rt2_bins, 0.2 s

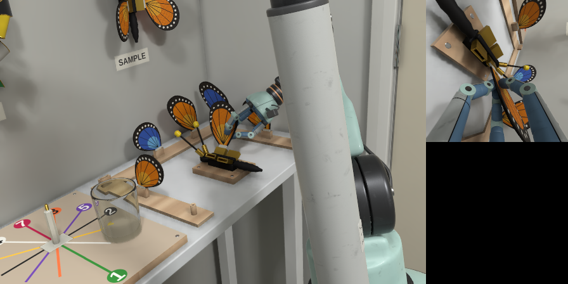R 374 -405 1001, 62 58 -53, 71 -13 69, 0, tips 0 -6 145, 9 6 146, -5 3 145. Base. Camera -161 582 1445, 48 -79 -38, -87 -48 -9

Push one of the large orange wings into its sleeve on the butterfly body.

0 128 131 125 128 128 128 235 128 128 128 128 128 128 128 128 128 128 128 128
